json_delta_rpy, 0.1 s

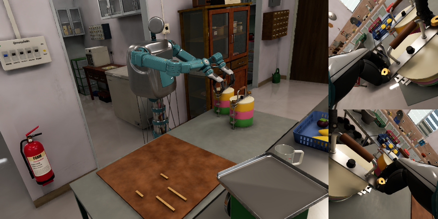R 545 -16 201, 0 1 -100, 98 -19 0, 17, tips 16 31 124, 24 62 126, 7 64 126. L 565 182 200, 0 1 -100, -98 20 1, 17, tips 16 -30 124, 24 -62 125, 7 -63 125. Base. Camera 985 -1461 714, -50 78 -38, 86 49 -11

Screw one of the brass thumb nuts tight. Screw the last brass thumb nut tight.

{"right": {"position": {"x": 0.4, "y": 0.2, "z": 0.0}, "rotation": {"roll": -0.1, "pitch": 0.0, "yaw": -11.6}, "grip": 0.02}, "left": {"position": {"x": -0.4, "y": 0.0, "z": 0.6}, "rotation": {"roll": -0.1, "pitch": -0.2, "yaw": -11.5}, "grip": 0.02}}
